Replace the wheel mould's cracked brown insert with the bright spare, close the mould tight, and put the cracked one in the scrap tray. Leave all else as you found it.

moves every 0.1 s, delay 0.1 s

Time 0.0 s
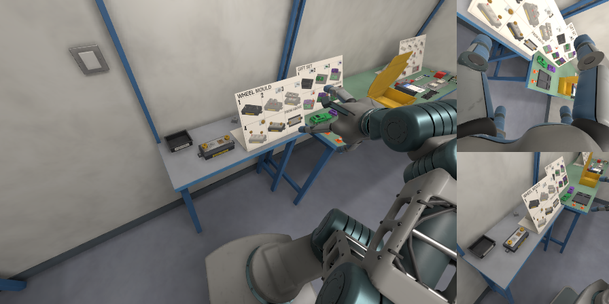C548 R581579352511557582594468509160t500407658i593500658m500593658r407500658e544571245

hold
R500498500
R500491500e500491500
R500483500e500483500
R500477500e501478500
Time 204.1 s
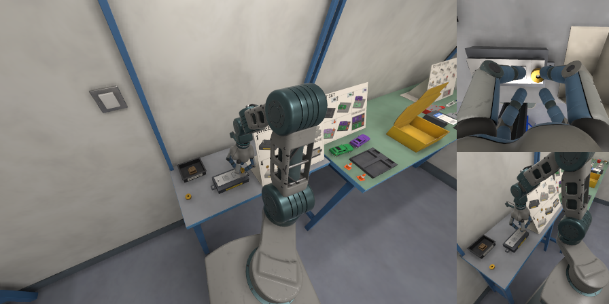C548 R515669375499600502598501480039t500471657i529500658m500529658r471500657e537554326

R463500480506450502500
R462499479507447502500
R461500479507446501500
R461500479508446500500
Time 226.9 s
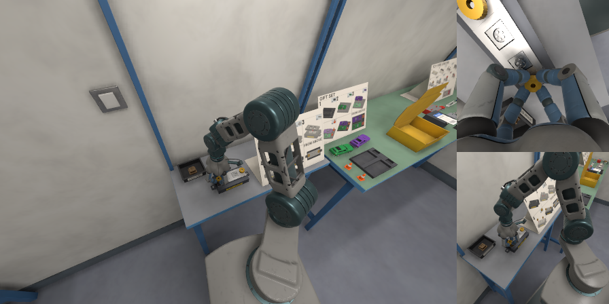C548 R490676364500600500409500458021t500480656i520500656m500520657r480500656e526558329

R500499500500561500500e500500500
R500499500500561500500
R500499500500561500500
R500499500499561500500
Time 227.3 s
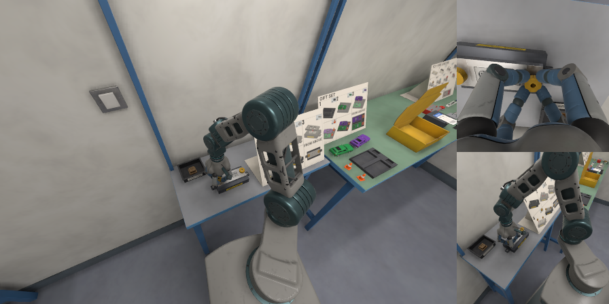C548 R490677364500600501410500544021t500480656i520500656m500520657r480500656e525558329

R500499500500560501500
R500499500500560501500
R499499500500561500500
R499499500500561500500
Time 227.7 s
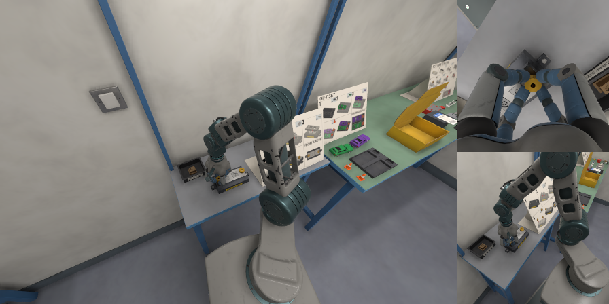C548 R490677364500600500477500597021t500480656i520500656m500520657r480500656e523557329

R500499500500561500500
R500499500500560500500
R500499500500560500500
R500499500500561500500
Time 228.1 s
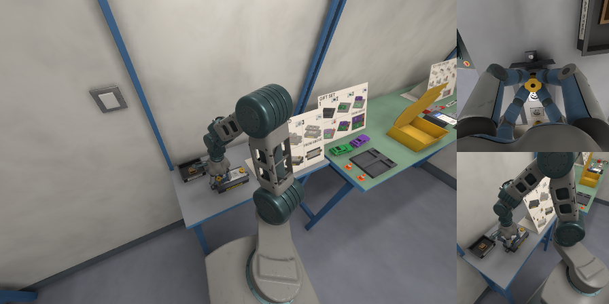C548 R490677364500600500561500579021t500480656i520500656m500520657r480500656e521556329

R500499500500561500500e498499498
R500499500501561500500
R500499500501561500500
R500499500500556500500
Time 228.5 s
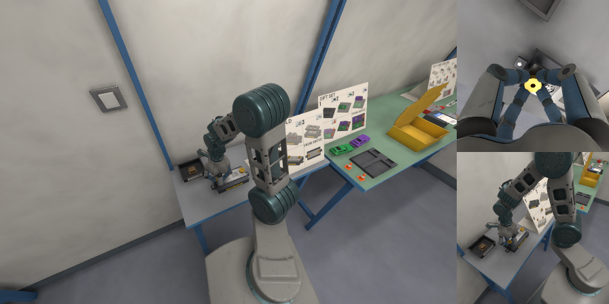C548 R490676364500600500600500501021t500480656i520500656m500520657r480500656e519555328

R500499500500535500500
R500499500500514500500
hold
Rt500508497i487500494m500485493r512500494
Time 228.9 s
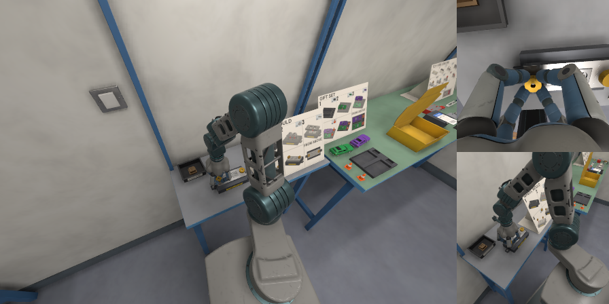C548 R490676364500600500591500459021t500480656i520500656m500520657r480500656e518555328

hold
Rt500508496m500485492
Rt500507497i490500495m500488494r510500495
R500499500500499500500t500502499i496500498m500496498r503500498
R500499500500496500500t500499500i501500500m500501500r499500500
R500499500500489500500t500497500i503500500m500503500r497500500
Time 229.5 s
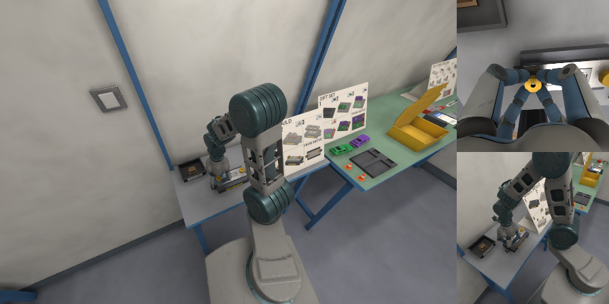C548 R490676364500600500592500461024t500479657i522500657m500522657r479500657e518555327

R500500500500480500500t500496500i504500500m500504500r496500500
R500500500500464500500
R500500500500449500500i501500500
R500500500500441500500t500498500i501500500
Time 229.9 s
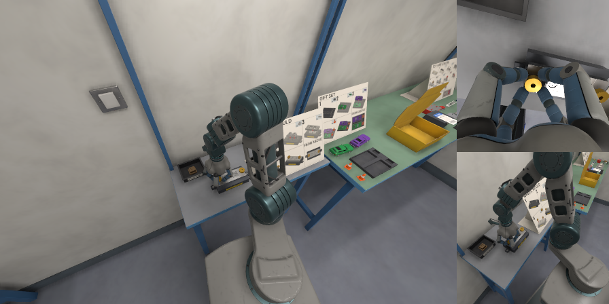C548 R490676364500600500599500510031t500475657i525500657m500525657r475500657e519556328

R500500500500440500500i501500500m500501500r499500500
R500500500500440500500
R500500500500440500500m500501500r499500501
R500500500500440500500
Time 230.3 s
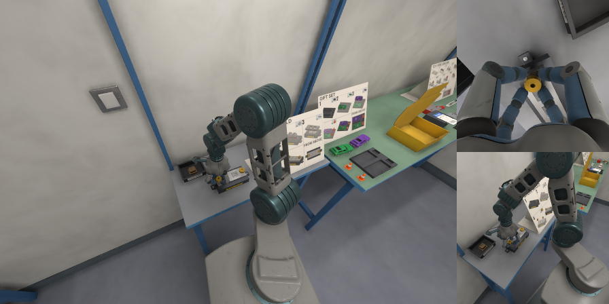C548 R490676364500600500555499584033t500474657i526500657m500526657r474500657e521556328

R501500500500440500500
R501500500500440500500
R500499500500440500500e508503501
R499500500500440500500
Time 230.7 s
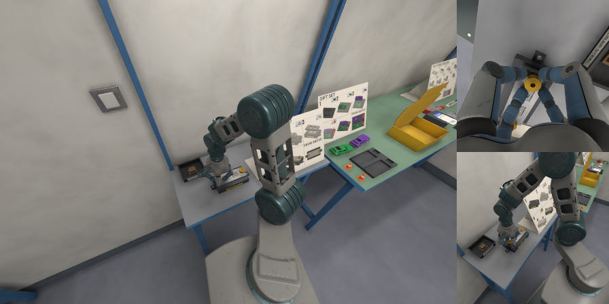C548 R490676364500600501470499595034t500474657i526500657m500527657r474500658e524557329

R500500500500440500500
R500500500500440500500
R500500500500440499500
R501500500500440499500
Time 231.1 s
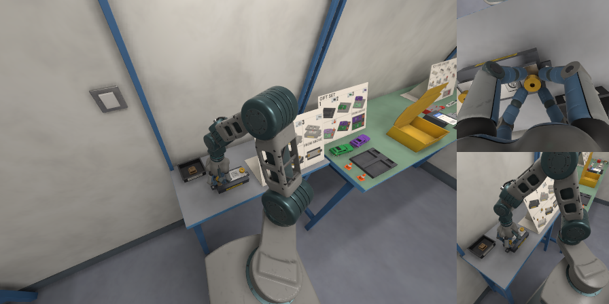C548 R490676364500600500407500537034t500474657i526500657m500527657r474500658e525558329

R500500500500440500500
R500500500500440500500
R500500500500440500500
R500500500500440500500
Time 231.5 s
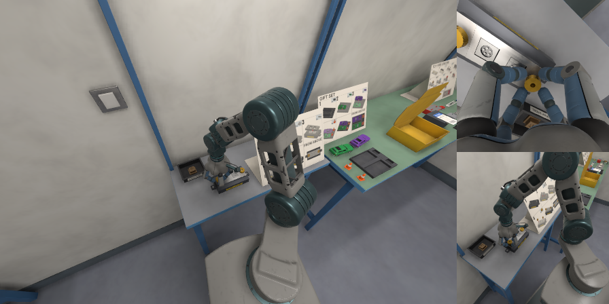C548 R490676364500600500412500452034t500474657i526500657m500527657r474500658e526559329

R500499500500439500500
R500499500501440500500
R500500500501440500500
R500500500500440500500
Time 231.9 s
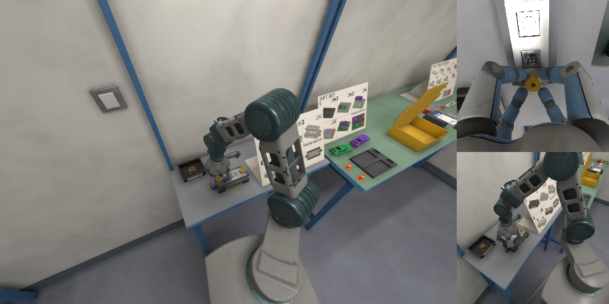C548 R490676364500600500482500402034t500474657i526500657m500527657r474500658e527559329

R500500500500444500500
R500500500500464500500
hold
R500500500500498500500
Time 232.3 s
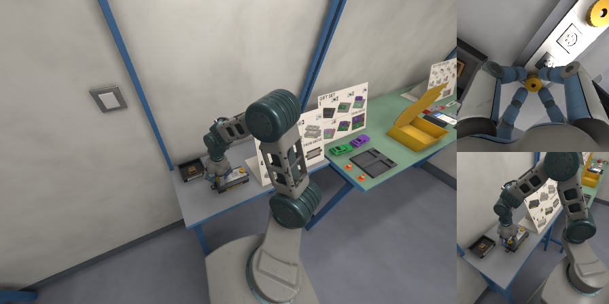C548 R490676364500600500535500407034t500474657i526500657m500527657r474500658e527560329

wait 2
R500500500500501500500t500504501i496500501m500495500r505500500
R500500500500503500500
R500500500500509500500t500504500i496500500m500495500r505500500
R501500500500517500500t500503500r502500500
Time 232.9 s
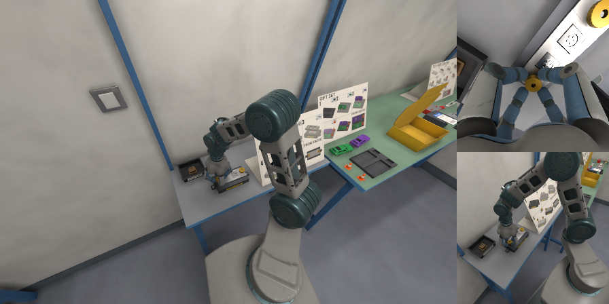C548 R490676364500600500532500405027t500477658i523500658m500523658r477500658e527560329

R500500500500534500500t500504498i493500497m500494497r506500497
R500500500500550500500t500509495i486500493m500487493r514500493e501502500
R500500500500559500500t500514493i479500489m500479489r522500488
R500499500500561500500t500513493i479500489m500480489
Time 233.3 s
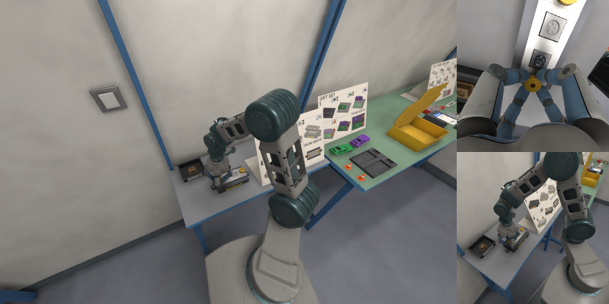C548 R490676364500600500477500403022t500479657i521500657m500521657r479500657e527560329

R500499500500561500500
R500499500500561500500
R500499500500561500500
R500499500500560500500
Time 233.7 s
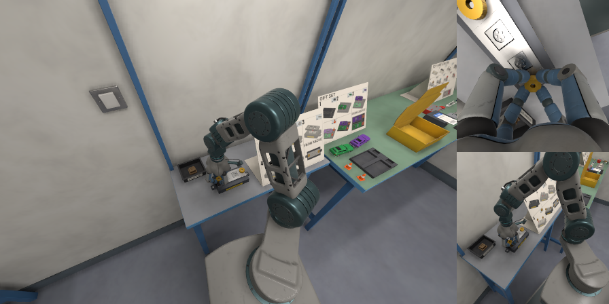C548 R490677364500600500409500458021t500480656i520500656m500520656r480500657e526559329

R500499500500560500500
R500499500500561500500
R500499500500561500500
R500499500500561500500
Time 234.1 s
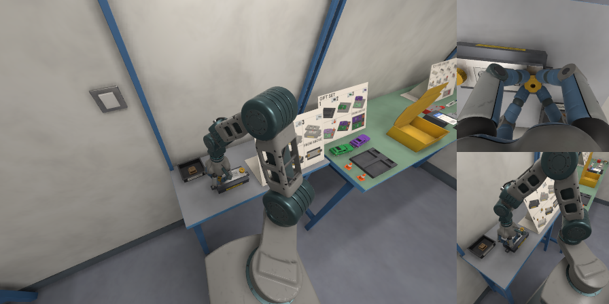C548 R490677364500600501410500544021t500480656i520500656m500520656r480500657e524558329

R500499500500560501500
R500499500500560501500
R500499500500561500500
R500499500500561500500e499499500
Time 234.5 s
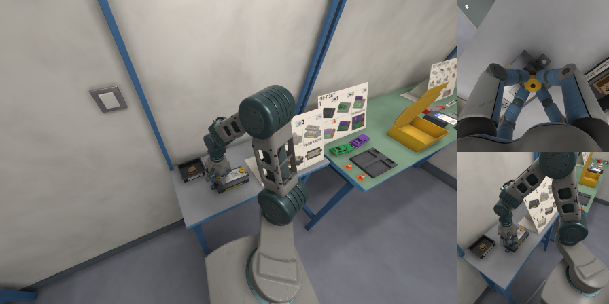C548 R490677364500600501477499597021t500480656i520500656m500520656r480500657e522557329

R500499500500561500500
R500499500500560501500
R500499500500560500500
R500499500500561500500
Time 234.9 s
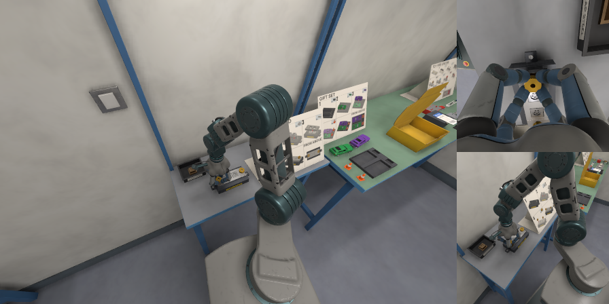C548 R490677364500600500561500579021t500480656i520500656m500520656r480500657e521557329

R500499500500561500500
R500499500500561500500
R500499500500560500500
R500499500501556500500
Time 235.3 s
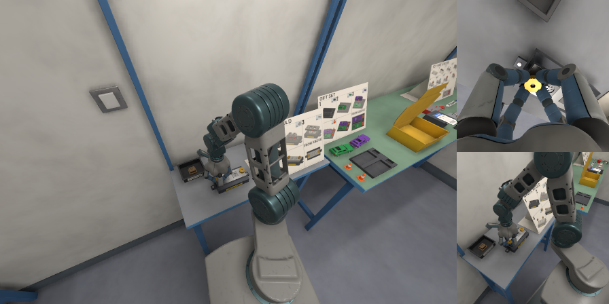C548 R490677364500600500600500501021t500480656i520500656m500520656r480500657e519556328

R500499500501536500500
R500499500500514500500
hold
Rt500507497i486500493m499487494r514500493
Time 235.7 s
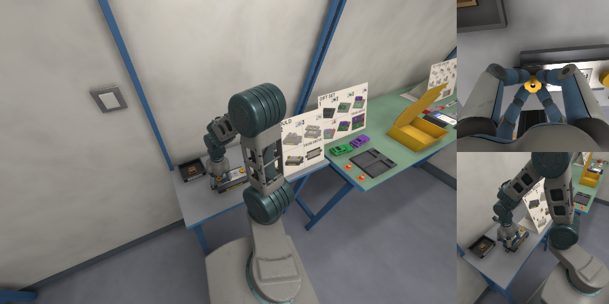C548 R490677364500600500591500459021t500480656i520500656m500520656r480500657e517555328

Rm499487494
Rm499487494
Rm499487494
R500498500
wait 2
R500498500500499500500t500506497i489500495m499490495r511500495
R500498500500497500500t500502499i496500498m500497498r504500498
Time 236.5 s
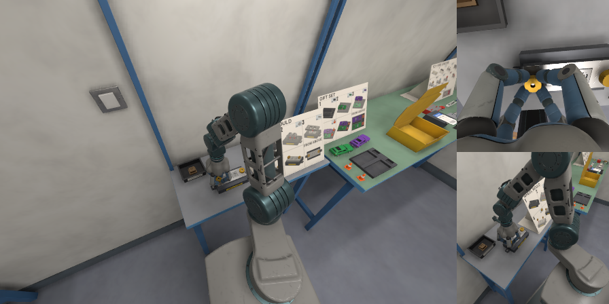C548 R490677364500600500592500460022t500479656i520500657m500521657r480500657e518555328

R500499500500490500500t500499500i501500500m500501500r499500500
R500499500500480500500t500497500i503500500m500503500r497500500
R500499500500463500500t500497500i503500500m500503500r497500500e508502500
R500499500500448500500
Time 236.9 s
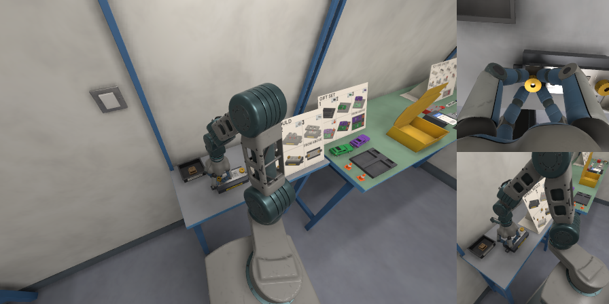C548 R490676364500600500599500490028t500477657i523500657m500524657r477500657e519556328

R501500500500441500500
R500500499500440500500t500499500i502500500m500501500r498500500
R499500500500440500500t500498500m500502500
R500500500500440500500r498500500
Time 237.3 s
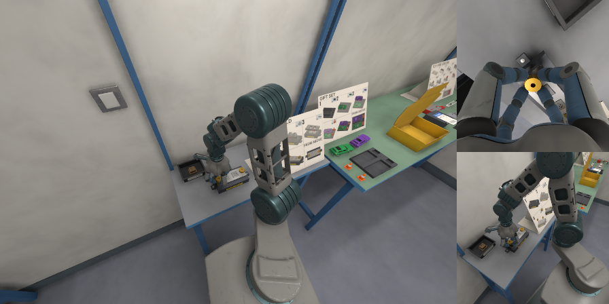C548 R490676364500600501572499570031t500475657i525500657m500525657r475500657e521556328

R500500500499439500500t500498501i501500501
R500500500499439500500m500501501
R500500500500440500500
R501500500500440500500
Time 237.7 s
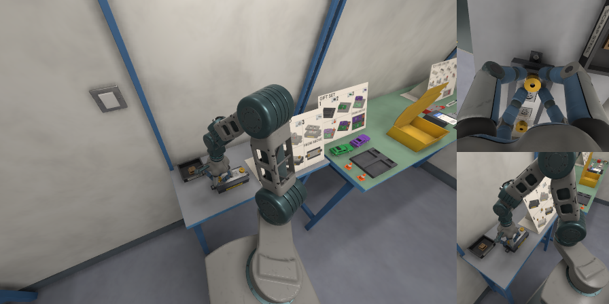C548 R490676364500600500491500600035t500473658i526500658m500527658r474500657e523557329

R500500500500440500500
R500500500500439500500
R500500500500439500500
R500499500500440500500
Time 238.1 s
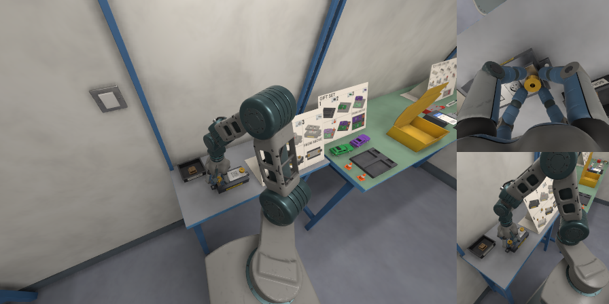C548 R490676364500600500417500555035t500473658i526500658m500527658r474500657e524558329

R500500500500440500500
R500500500500440500500
R500500500500440500500
R500500500500439500500
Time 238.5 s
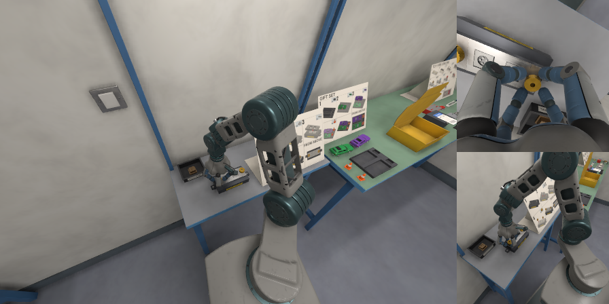C548 R490676364500600500404500471035t500473658i526500658m500527658r474500657e526558329

R500500500501439500500
R500500500501440500500
R500499500500440499500
R500500500500440499500
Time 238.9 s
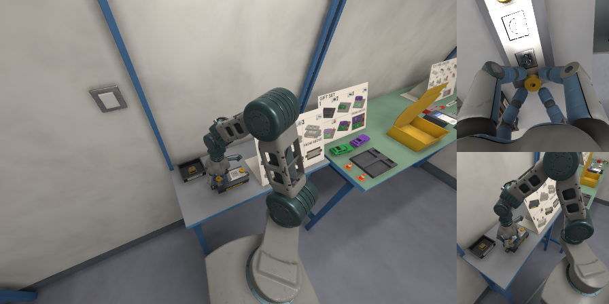C548 R490676364500600500463500407035t500473658i526500658m500527658r474500657e526559329

R500500500500439500500
R500500500500443500500
R500500500500464500500
hold
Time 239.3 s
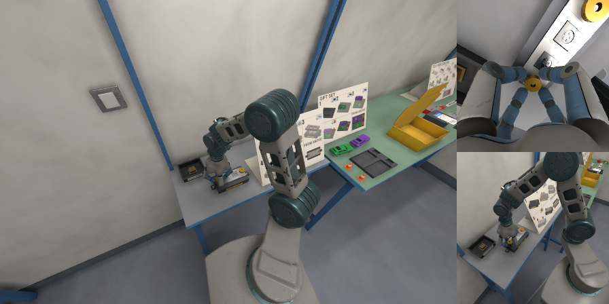C548 R490676364500600500536500407035t500473658i526500658m500527658r474500657e527560329

hold
hold
R501499500500500500500
Rt500505500i494500500m500494500r504500501
R500500500500501500500
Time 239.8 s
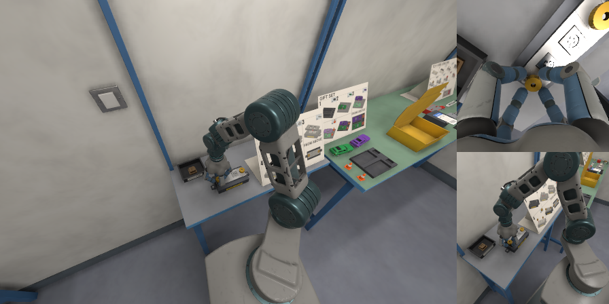C548 R490676364500600500538500407035t500473658i526500658m500527658r474500657e527560329

R500500500500503500500t500505500i494500500m500494500r505500500
R500500500500508500500t500501499i498500499m500498499r502500499e504502499
R500500500500516501500t500504498i492500496m500492496r507500496
R500500500500532501500t500508496i486500493m500486493r513500494
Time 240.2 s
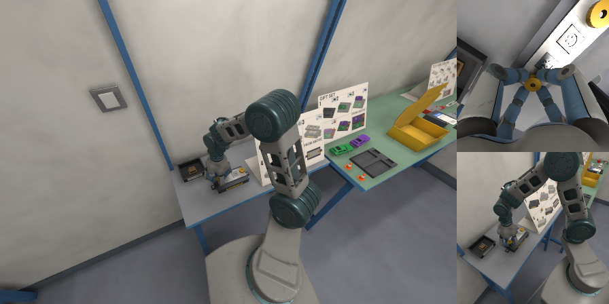C548 R490676364500600500530500405026t500478657i522500658m500522658r477500658e528560329

R499500500500546500500t500511495i483500491m500483491r516500492
R499499500500553500500t500511495i482500491m500482491r518500492
R500499500500554500500t500512494i480500489m500481490r519500490
R500499500500554500500i479500488m500480489r520500489
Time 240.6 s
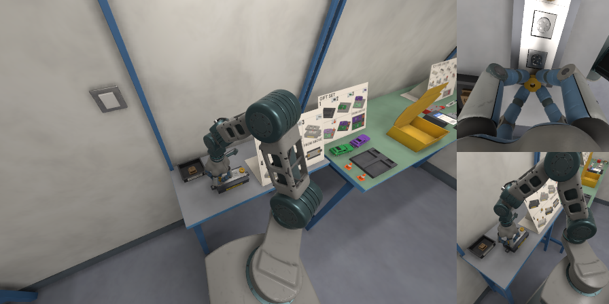C548 R490676364500600500464500407022t500479656i520500657m500520657r479500657e527560329

R500499500500554500500
R500499500500554500500t500512494i479500489
R500499500500555500500
R500499500500555500500
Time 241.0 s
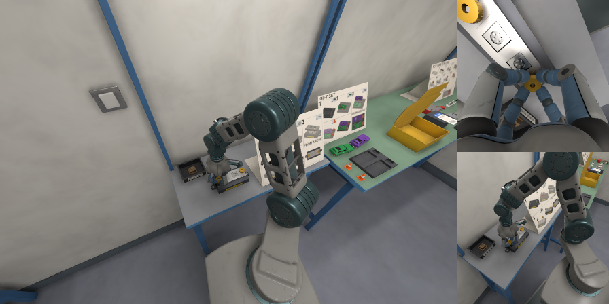C548 R490677364500600500408500460021t500480656i520500657m500520657r480500657e526559329

R500499500500554500500
R500499500500554500500
R500499500500554500500
R500499500500554501500
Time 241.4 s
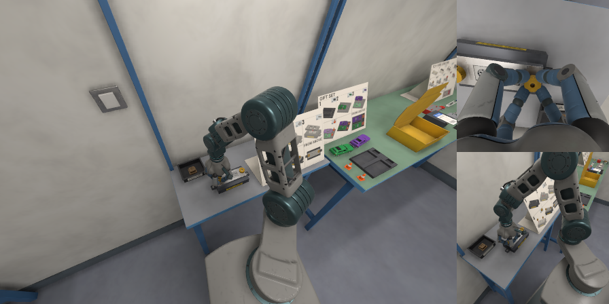C548 R490677364500600501408500538021t500480656i520500657m500520657r480500657e524558329

R500499500500555501500
R500499500500555500500e500500500
R500499500499554500500
R500499500500554501500
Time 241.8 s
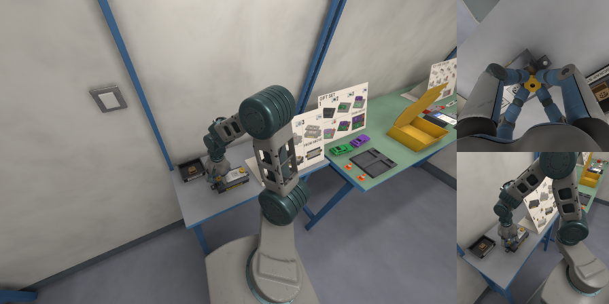C548 R490677364500600501463500593021t500480656i520500657m500520657r480500656e524558329

R500499500500551500500
R500498500500532500500
R500499500500512500500
Rt500510496i482500491m500483492r516500492
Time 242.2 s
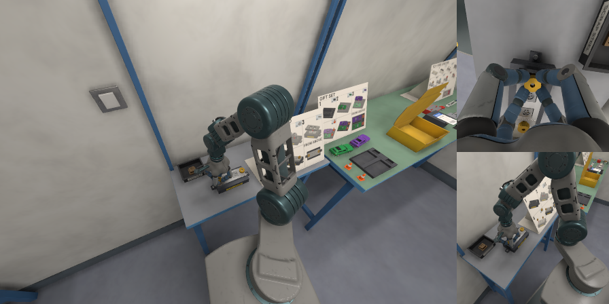C548 R490677364500600500520500598021t500480656i520500657m500520657r480500656e523557329

Rt500508497i486500493m500487494r513500494
hold
R500499500500507500500t500513494i479500489m500479489r521500489
R500499500500522500500t500515492i475500486m500476486r524500486
